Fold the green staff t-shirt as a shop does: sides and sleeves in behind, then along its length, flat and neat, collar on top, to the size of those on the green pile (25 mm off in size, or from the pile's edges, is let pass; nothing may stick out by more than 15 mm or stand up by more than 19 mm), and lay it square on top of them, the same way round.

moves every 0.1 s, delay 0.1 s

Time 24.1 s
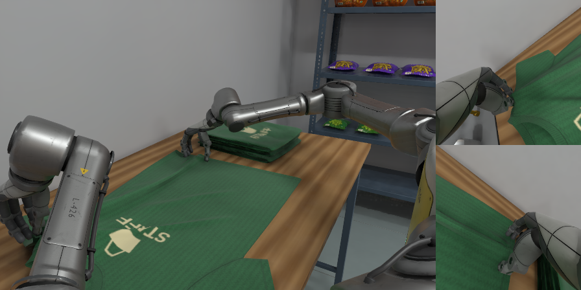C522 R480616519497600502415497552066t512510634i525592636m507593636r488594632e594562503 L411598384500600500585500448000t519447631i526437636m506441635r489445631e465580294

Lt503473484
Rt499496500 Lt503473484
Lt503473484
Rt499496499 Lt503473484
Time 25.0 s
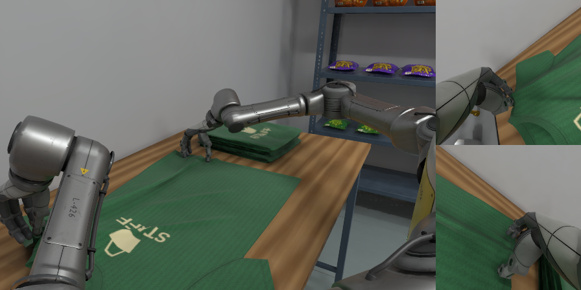C522 R480616519498600502415497552073t511506633i525595636m507595636r488596631e593562503 L412598384500600500585500448000t519447631i526437636m506441635r489445631e465580294

Rt501513500i500495500m500497499r500494500 Lt503473484
Rt501519499i499492500m500496499 Lt503473484
Rt501519499i499491500m500495500r500497500 Lt503473484
Rt501514499i500492500m500494500r500495500 Lt503473484
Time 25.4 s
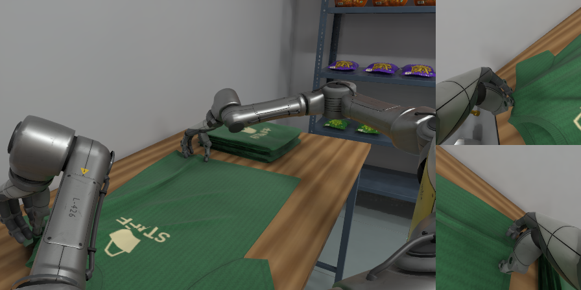C522 R480616519498600502415497552056t513517634i524589636m507591635r488591631e593562503 L412598384500600500585500448000t519447631i526437636m506441635r489445631e465580294

Rt500507499i500495499m500495500r500495500 Lt503473484
Rt499500500i500500499m500498500r500498500 Lt503473484
Rt498492501i500504500m500501500r500502500 Lt503473484
Rt498488501i501506500m500503500r500504500 Lt503473484
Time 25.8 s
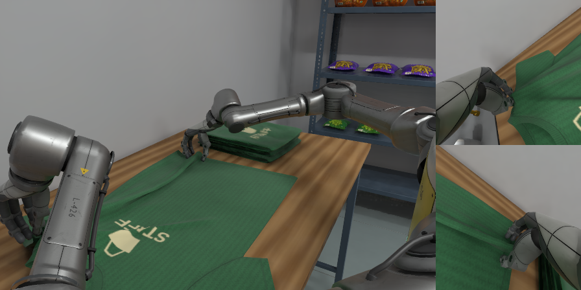C522 R480616519497600502415497552045t514524633i524584635m507586635r488586631e593562503 L412598384500600500585500448000t519447631i526437636m506441635r489445631e465580294

R501503500t498487501 Lt503473484
Rt498487500i500502500 Lt503473484
Rt498488500 Lt503473484
Rt498490500 Lt503473484
